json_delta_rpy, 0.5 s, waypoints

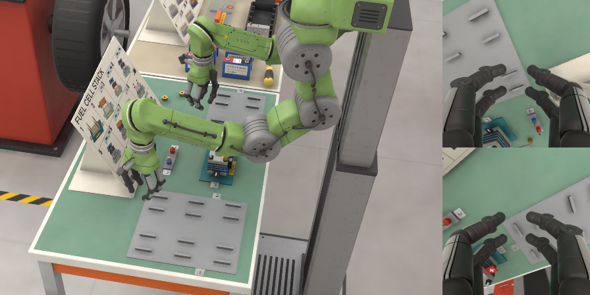R 362 -125 96, -1 1 -100, -47 -88 -1, 28, tips 19 -22 147, 18 22 146, -18 22 146, -18 -22 146. L 444 295 108, 2 1 -100, 91 -42 2, 28, tips 18 22 147, 18 -22 147, -18 -22 147, -18 22 146. Base. Camera 117 1385 1296, 8 -73 -67, -99 -16 5

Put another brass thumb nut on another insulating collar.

{"right": {"position": {"x": 77.0, "y": -126.2, "z": -52.4}, "rotation": {"roll": -0.9, "pitch": -0.4, "yaw": -21.9}, "thumb": {"thumb_x": 0.0, "thumb_y": -0.1, "thumb_z": 0.0}, "index": {"index_x": 0.0, "index_y": 0.1, "index_z": -0.1}, "middle": {"middle_x": 0.0, "middle_y": 0.1, "middle_z": -0.1}, "ring": {"ring_x": 0.0, "ring_y": -0.1, "ring_z": -0.1}}, "left": {"position": {"x": -0.3, "y": -0.2, "z": -0.1}, "thumb": {"thumb_x": 0.0, "thumb_y": 0.1, "thumb_z": 0.7}, "index": {"index_x": 0.0, "index_y": -0.3, "index_z": 0.1}, "middle": {"middle_x": 0.0, "middle_y": -0.1, "middle_z": -0.5}, "ring": {"ring_x": 0.0, "ring_y": 0.3, "ring_z": 0.1}}, "base": {"forward": -0.1, "left": 0.0, "turn_left": 0.0}}
